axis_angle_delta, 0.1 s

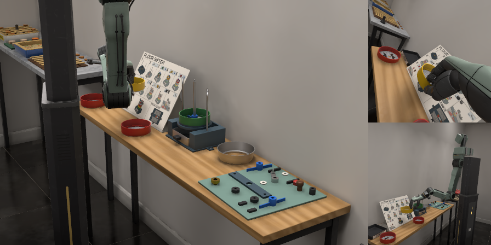R 141 589 187, 11 22 -97, 47 85 25, 0, tips 21 48 148, 29 66 150, 5 62 148, -16 66 146. Base. Camera -81 -2009 966, 18 92 -35, 98 -19 0

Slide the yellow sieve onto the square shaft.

position: 3.3 -3.8 3.8; rotation: -0.02 -0.09 -1.00 11.0; thumb: 0.2 3.0 -1.4; index: -0.3 -2.0 -0.9; middle: 0.0 -0.5 -0.2; ring: 0.0 -0.5 -0.2
base: 0.0 0.0 0.0
